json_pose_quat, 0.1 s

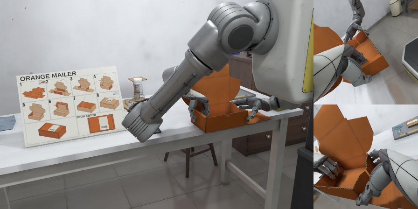R 477 -93 787, 0 90 -44, 100 1 1, 104, tips 9 -12 131, 28 132 122, 9 132 125, -11 122 126. L 483 111 790, 0 -2 -100, -1 100 -2, 24, tips 15 -31 134, 25 -71 135, 7 -70 135, -12 -71 132. Base. Camera -555 670 1263, 89 -31 -32, -34 -94 -3
{"right": {"position": [0.477, -0.093, 0.787], "rotation": [0.372, -0.594, -0.605, -0.377], "gripper": 0.104, "thumb": [0.009, -0.012, 0.131], "index": [0.028, 0.132, 0.122], "middle": [0.009, 0.132, 0.125], "ring": [-0.011, 0.122, 0.126]}, "left": {"position": [0.483, 0.111, 0.790], "rotation": [0.000, 0.007, -1.000, 0.008], "gripper": 0.024, "thumb": [0.015, -0.031, 0.134], "index": [0.025, -0.071, 0.135], "middle": [0.007, -0.070, 0.135], "ring": [-0.012, -0.071, 0.132]}, "base": [0.000, 0.000, 0.000]}

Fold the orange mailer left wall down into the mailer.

{"right": {"position": [0.477, -0.093, 0.786], "rotation": [0.372, -0.594, -0.605, -0.378], "thumb": [0.009, -0.012, 0.132], "middle": [0.009, 0.131, 0.125]}, "left": {"position": [0.484, 0.111, 0.791], "gripper": 0.015, "thumb": [0.016, -0.035, 0.134], "index": [0.025, -0.066, 0.135], "middle": [0.006, -0.068, 0.135], "ring": [-0.012, -0.065, 0.132]}}
